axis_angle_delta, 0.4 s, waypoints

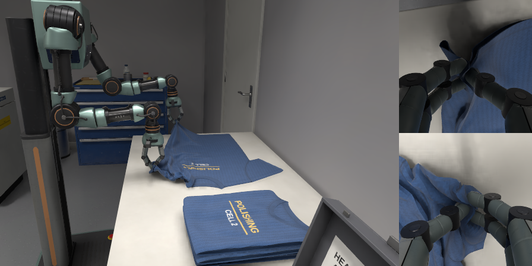R 368 -245 52, 1 0 -100, -95 31 -1, 0, tips 0 -4 145, 12 9 146, -12 10 146. L 551 219 109, 11 -1 -99, 95 -30 11, 0, tips 0 8 146, 12 -6 146, -12 -5 147. Base. Camera 252 -1380 559, 25 92 -31, 97 -26 2

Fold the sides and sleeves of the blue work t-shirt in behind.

right position: -1.9 -0.7 -0.1; rotation: -0.54 0.83 0.17 0.1; thumb: 0.0 2.6 -1.7; index: 0.0 -2.0 -1.0; middle: 0.0 -2.1 -1.0
left position: -2.1 0.5 -3.5; rotation: 0.02 1.00 0.00 2.4; thumb: 0.0 -2.8 -1.8; index: 0.0 2.2 -1.2; middle: 0.0 2.2 -1.2
base: 0.0 0.0 0.0
